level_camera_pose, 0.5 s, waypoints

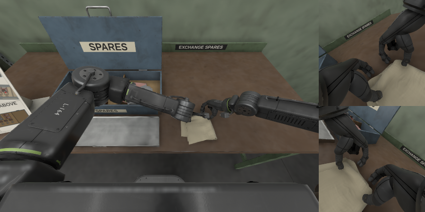R 234 520 310, -17 98 -13, -42 5 91, 33, tips 13 16 105, 20 62 105, 5 62 105, -8 34 56, -18 33 50. L 150 519 303, 25 96 -9, -14 -5 -99, 44, tips 13 -11 104, 20 -68 105, 5 -68 105, -9 -34 55, -18 -33 50. Base. Head 0 55. Camera 547, 0 82 57, 100 0 0
R558630328483598487458505591033t500500500i500500500m500500500r500500500l500500500 L537630326525596491486495401044t500500500i500500500m500500500r500500500l500500500 B500500500 E500500

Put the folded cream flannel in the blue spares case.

R558633327483598487458505591033 L538632326525597491486495401044l500500499
